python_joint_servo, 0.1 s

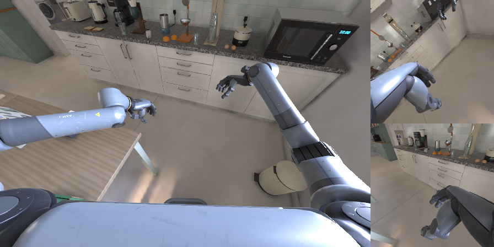R joints 36 40 -18 87 68 -69 30, 668 -184 1034, -18 56 -81, 98 13 -13, 63, tips 17 7 123, 27 86 125, 6 87 124, -16 86 121. L joints 45 86 -67 129 49 -38 43, 519 202 987, 0 -1 -100, -87 49 -1, 41, tips 17 -18 124, 26 -76 125, 6 -76 125, -15 -76 121. Torso joints 737. Base. Head 2 54. Camera 121 1 1483, 59 2 -81, 3 -100 0
right.servo_j([0.626, 0.698, -0.319, 1.523, 1.191, -1.210, 0.522])
right.gripper.move(0.063)
right.move_thumb(0.017, 0.007, 0.123)
right.move_index(0.027, 0.086, 0.125)
right.move_middle(0.006, 0.087, 0.124)
right.move_ring(-0.016, 0.086, 0.121)
left.servo_j([0.779, 1.494, -1.176, 2.246, 0.856, -0.667, 0.753])
left.gripper.move(0.041)
left.move_thumb(0.017, -0.018, 0.124)
left.move_index(0.026, -0.076, 0.125)
left.move_middle(0.006, -0.076, 0.125)
left.move_ring(-0.015, -0.076, 0.121)
torso.move(0.737)
base.move(0.000, 0.000, 0.000)
head.move(0.027, 0.944)

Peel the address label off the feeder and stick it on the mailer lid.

right.servo_j([0.629, 0.695, -0.323, 1.521, 1.188, -1.210, 0.524])
right.move_index(0.027, 0.086, 0.124)
left.servo_j([0.778, 1.497, -1.177, 2.244, 0.861, -0.662, 0.749])
left.gripper.move(0.042)
left.move_thumb(0.017, -0.017, 0.124)
left.move_middle(0.006, -0.076, 0.124)
left.move_ring(-0.016, -0.077, 0.121)
base.move(0.053, 0.002, 0.073)
head.move(0.026, 0.944)
